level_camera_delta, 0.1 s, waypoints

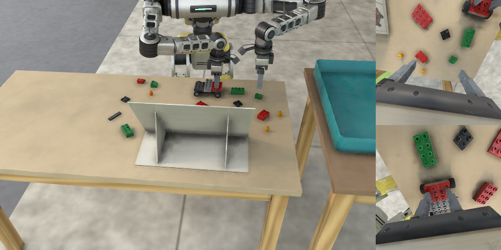R 109 893 1330, 1 100 -1, -15 0 -99, 38. L 276 795 1212, 0 100 0, 15 0 99, 106. Base. Camera 948, -2 65 76, 100 3 0

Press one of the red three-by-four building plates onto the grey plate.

R496518500501500501500 L500501499500499500500 B499501500
